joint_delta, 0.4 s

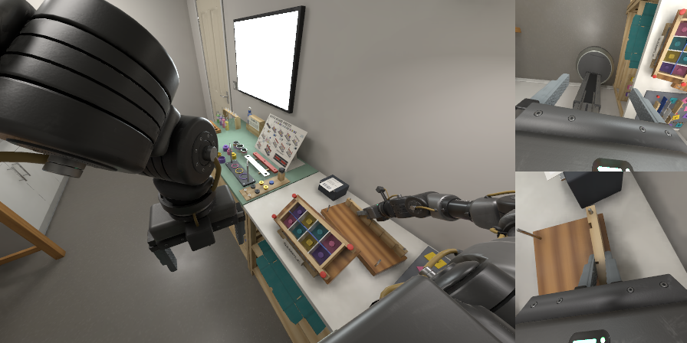R joints 1 84 -41 77 -13 6 87, 424 -721 920, 58 -4 -81, -7 -100 0, 16. L joints 137 -1 -95 120 -58 37 -140, 316 -19 1285, 0 0 -100, 0 -100 0, 110. Torso joints 875. Base. Camera 129 -35 1585, 73 -32 -60, -40 -91 0

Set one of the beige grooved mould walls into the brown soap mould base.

R498500499501503499501511 B500500500
